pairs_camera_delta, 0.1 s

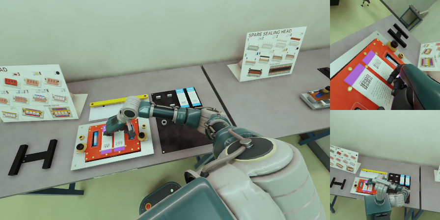R -235 122 668, -2 51 86, -97 19 -14, 33, tips 15 14 109, 15 81 110, 6 44 71, -10 40 63, -21 40 57. Base. Head -30 56. Camera 1540, 0 -56 -83

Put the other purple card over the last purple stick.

position x=+19 y=-19 z=+0 grip=+2 thumb thumb_x=+0 thumb_y=-1 thumb_z=+1 index index_x=+0 index_y=+1 index_z=+1 middle middle_x=+0 middle_y=+0 middle_z=+2 ring ring_x=+0 ring_y=+0 ring_z=+2 little little_x=+0 little_y=+0 little_z=+0 | base forward=+0 left=+0 turn_left=+0.0 | head pan=+0.2 tilt=-0.1
